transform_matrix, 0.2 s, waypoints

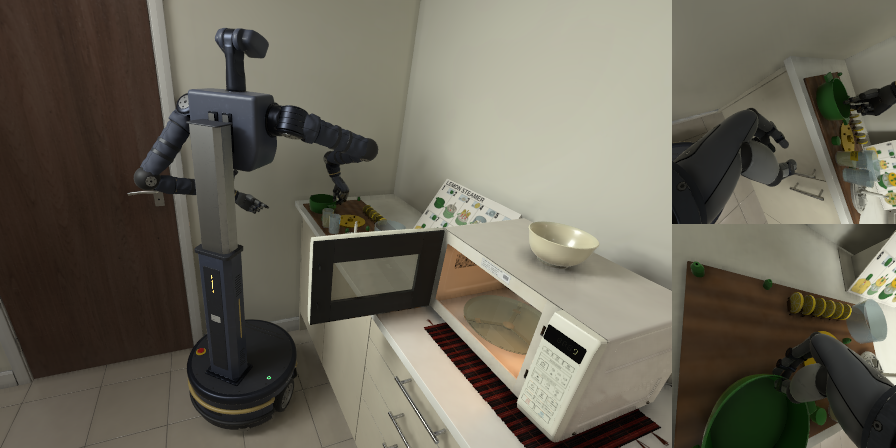R 473 -271 63, -8 29 -95, 8 -95 -29, 0, tips 13 38 125, 24 52 125, 7 55 125, -10 43 56, -22 42 51. L 240 8 61, -1 -98 -18, -84 -9 53, 10, tips 15 -30 124, 15 -64 125, 6 -44 74, -10 -40 66, -22 -39 59. Base. Camera -1109 -837 701, 86 30 -41, 36 -93 6
right matrix: 0.993 0.083 -0.083 0.473 0.103 -0.953 0.286 -0.271 -0.055 -0.293 -0.955 0.063; gripper: 0.000; thumb: 0.013 0.038 0.125; index: 0.024 0.052 0.125; middle: 0.007 0.055 0.125; ring: -0.010 0.043 0.056; little: -0.022 0.042 0.051
left matrix: 0.539 -0.842 -0.014 0.240 -0.162 -0.088 -0.983 0.008 0.827 0.532 -0.184 0.061; gripper: 0.010; thumb: 0.015 -0.030 0.124; index: 0.015 -0.064 0.125; middle: 0.006 -0.044 0.074; ring: -0.010 -0.040 0.066; little: -0.022 -0.039 0.059
base: 0.000 0.000 0.000

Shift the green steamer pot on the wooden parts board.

right matrix: 0.993 0.084 -0.086 0.473 0.106 -0.953 0.285 -0.270 -0.058 -0.292 -0.955 0.063; gripper: 0.021; thumb: 0.014 0.029 0.124; index: 0.024 0.064 0.125; middle: 0.007 0.065 0.126; ring: -0.010 0.041 0.062; little: -0.021 0.039 0.054
left matrix: 0.536 -0.844 -0.021 0.240 -0.166 -0.081 -0.983 0.009 0.828 0.530 -0.184 0.062; gripper: 0.009; thumb: 0.015 -0.029 0.125; middle: 0.006 -0.044 0.075; ring: -0.010 -0.040 0.065; little: -0.021 -0.038 0.059
